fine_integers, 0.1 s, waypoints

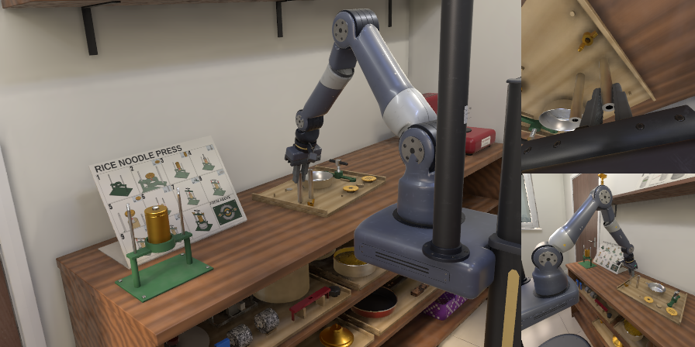R 589 -119 101, 33 -9 -94, 26 96 0, 17. Base. Camera -468 1009 597, 71 -64 -29, -68 -73 -7
58906,-11927,10149,3704,27711,-627,1695,0,0,0

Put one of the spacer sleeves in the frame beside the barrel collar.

58777,-10021,18083,3618,27638,-686,829,0,1,-1
